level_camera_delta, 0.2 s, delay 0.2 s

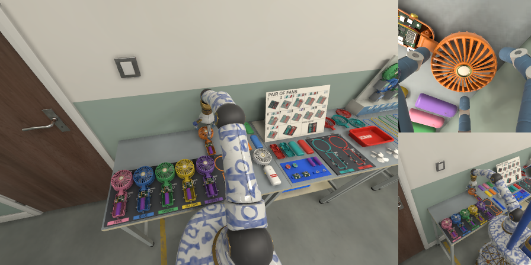R 48 686 668, 2 100 0, -21 0 98, 104, tips 0 -60 147, 52 31 147, -52 30 147. Base. Camera 730, 0 73 69, 100 0 0

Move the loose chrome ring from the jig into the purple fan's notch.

R499463500500500500501t500500500i501500500m500501500 B500500500
